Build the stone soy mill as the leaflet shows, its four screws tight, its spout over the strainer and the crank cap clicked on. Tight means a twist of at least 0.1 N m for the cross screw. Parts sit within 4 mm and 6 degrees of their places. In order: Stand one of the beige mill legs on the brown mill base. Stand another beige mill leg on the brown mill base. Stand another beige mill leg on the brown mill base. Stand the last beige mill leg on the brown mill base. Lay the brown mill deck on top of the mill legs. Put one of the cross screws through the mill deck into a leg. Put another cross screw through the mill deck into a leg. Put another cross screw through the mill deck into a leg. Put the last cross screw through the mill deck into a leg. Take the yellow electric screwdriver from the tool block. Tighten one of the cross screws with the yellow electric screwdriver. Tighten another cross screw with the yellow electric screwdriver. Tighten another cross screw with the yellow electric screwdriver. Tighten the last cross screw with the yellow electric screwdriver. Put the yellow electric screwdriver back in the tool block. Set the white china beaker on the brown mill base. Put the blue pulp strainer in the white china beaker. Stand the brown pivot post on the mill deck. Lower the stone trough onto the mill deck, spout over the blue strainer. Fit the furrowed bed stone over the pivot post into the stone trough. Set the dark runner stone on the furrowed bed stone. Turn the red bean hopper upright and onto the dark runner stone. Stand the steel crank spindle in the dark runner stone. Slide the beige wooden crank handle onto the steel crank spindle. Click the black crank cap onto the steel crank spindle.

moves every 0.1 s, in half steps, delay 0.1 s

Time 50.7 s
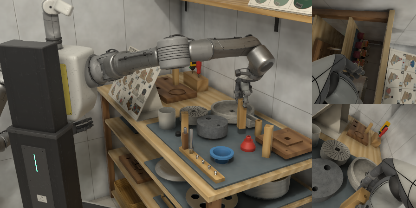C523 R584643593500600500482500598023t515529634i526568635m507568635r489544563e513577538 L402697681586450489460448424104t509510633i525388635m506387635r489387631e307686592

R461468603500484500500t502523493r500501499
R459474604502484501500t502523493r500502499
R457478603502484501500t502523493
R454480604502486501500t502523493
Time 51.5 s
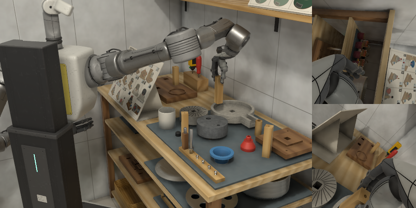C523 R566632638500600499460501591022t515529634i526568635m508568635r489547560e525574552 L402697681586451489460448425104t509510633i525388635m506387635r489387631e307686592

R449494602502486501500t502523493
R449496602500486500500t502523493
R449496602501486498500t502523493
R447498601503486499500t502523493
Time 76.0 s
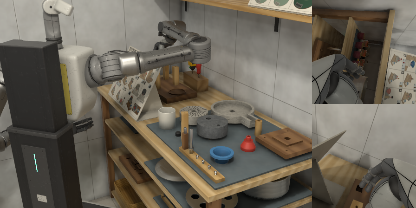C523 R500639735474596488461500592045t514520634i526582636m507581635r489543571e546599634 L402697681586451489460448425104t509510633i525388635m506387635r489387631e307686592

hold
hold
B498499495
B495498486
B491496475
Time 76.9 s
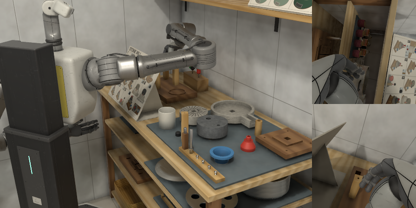C523 R514639714473596491472501596045t514520634i526582636m507581635r489543571e548599612 L411697672584451479452448430104t509510633i525388635m506387635r489387631e306686595

B475490430
B473490425
R498498500 B471490421
B470490418
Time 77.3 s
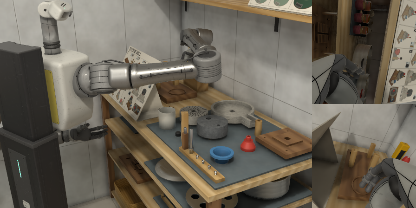C523 R536639669471596498495500600045t514520634i526582636m507581635r489543571e543599558 L425697653577451459436448443104t509510633i525388635m506387635r489387631e305686603

B470490417
B470489418
B470489420
B472490424
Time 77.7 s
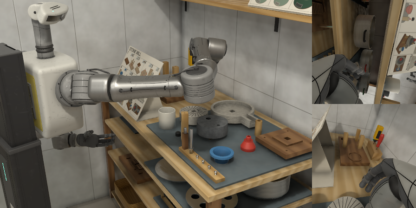C523 R546639619472596505519500598045t514520634i526582636m507581635r489543571e527599510 L435697630565451442425448460104t509510633i525388635m506387635r489387631e306686610

B474491429
B477492436
B479492443
B483493452
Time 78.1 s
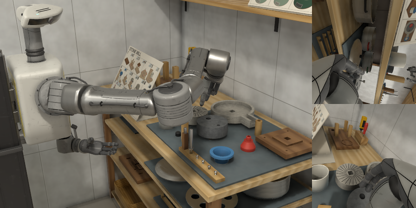C523 R545639579473596511537500593045t514520634i526582636m507581635r489543571e505599476 L438697611553451431419448475104t509510633i525388635m506387635r489387631e307687616

B486495462
B490496472
B494497483
B499499491
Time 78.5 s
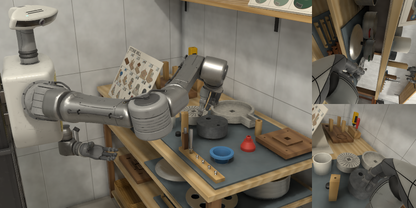C523 R542638562474596513545500589045t514520634i526582636m507581635r489543571e495599463 L438697602547450427417448482104t509510633i525388635m506387635r489387631e308687618

B505503485
B512506469
B517508453
B519509447
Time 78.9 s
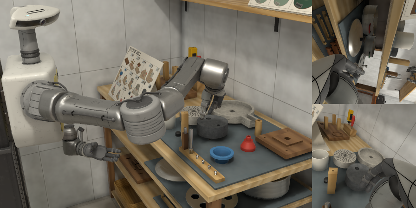C523 R544639550475596515553501585045t514520634i526582636m507581635r489543571e488599455 L444697599541451423416448489104t509510633i525388635m506387635r489387631e317687626

B518508451
B513506465
B506502484
hold
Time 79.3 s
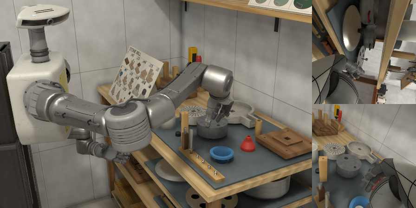C523 R547639537477596517561500579045t514520634i526582636m507581635r489543571e480599447 L452697596532451419415448498104t509510633i525388635m506387635r489387631e328686636

hold
hold
hold
E503500
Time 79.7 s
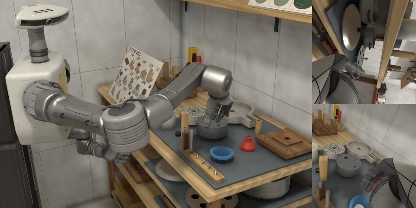C523 R546639536477596517561500579045t514520634i526582636m507581635r489543571e480599447 L452697596532451419415448498104t509510633i525388635m506387635r489387631e328686636

E517500
E544500
E578500
E610500
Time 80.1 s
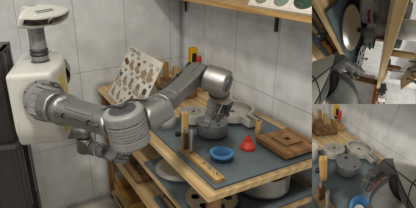C523 R546639537477596517561500579045t514520634i526582636m507581635r489543571e480599447 L452697596532451419415448498104t509510633i525388635m506387635r489387631e328686636

E635500
E650500
E654500
E646500
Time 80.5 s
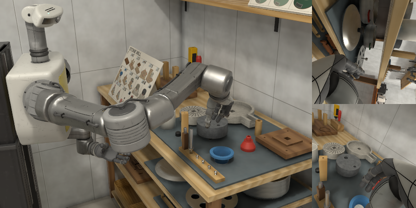C523 R546639537477596517561500579045t514520634i526582636m507581635r489543571e480599447 L452697596532451419415448498104t509510633i525388635m506387635r489387631e328686636

E627500
E598500
E561500
hold
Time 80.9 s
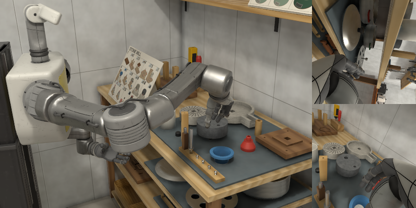C523 R546639537477596517561500579045t514520634i526582636m507581635r489543571e480599447 L452697596532451419415448498104t509510633i525388635m506387635r489387631e328686636

hold
hold
hold
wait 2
R486498525502494501500
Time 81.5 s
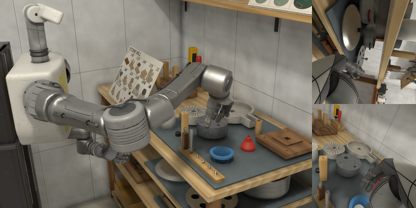C523 R546639537477596517561500579045t514520634i526582636m507581635r489543571e480599447 L452697596532451419415448498104t509510633i525388635m506387635r489387631e328686636

R474500550501486503500
R468498575501474503500
R466494588502468504500
R464492598503464502500
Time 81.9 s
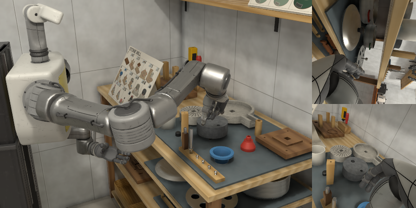C523 R542639545474595515553501585045t514520634i526582636m507581635r489543571e485600452 L452697596532451419415448498104t509510633i525388635m506387635r489387631e328686636

R462492605503462499500e553510573
R461494606501462498500e551508579
R460498605499462497500e549508585
R461506596501464496500e541508580
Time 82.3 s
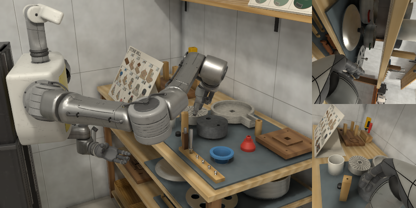C523 R535638566470595509528500596045t514520634i526582636m507581635r489543571e495603466 L452697596532451419415448498104t509510633i525388635m506387635r489387631e328687636

R464514584499468494500e534512575
R473524556499478494500e520516549
R482528531501486496500
R491518511
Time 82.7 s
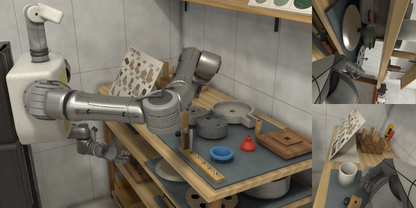C523 R528641583472596501506501600045t514520634i526582636m507581635r489543571e503605481 L452697596532450419415448498104t509510633i525388635m506387635r489387631e328686636

hold
hold
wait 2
R498500499
hold
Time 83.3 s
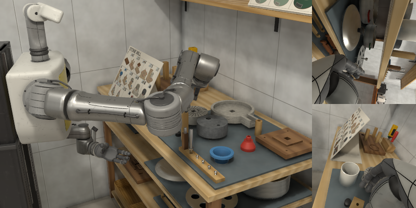C523 R527643585473596501503500600045t514520634i526582636m507581635r489543571e503606482 L452697596532450419415448498104t509510633i525388635m506387635r489387631e328686635

hold
R498498499
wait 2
R497520498500498500500
R497540498500496500500t500502500i500497500m500498500
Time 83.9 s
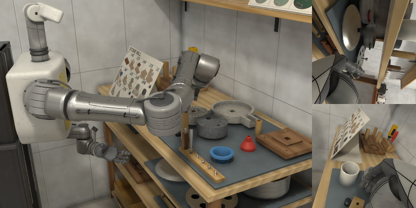C523 R527644584473596501503500600045t514520634i526582636m507581635r489543571e503607482 L452697596532451419415448498104t509510633i525388635m506387635r489387631e328686635

R497548498500496500500t501505500i500494500m500495500
R498542499i500494500
R497528501t501504500i500494500m500495500
R497510501t501504500i500494500m500495500
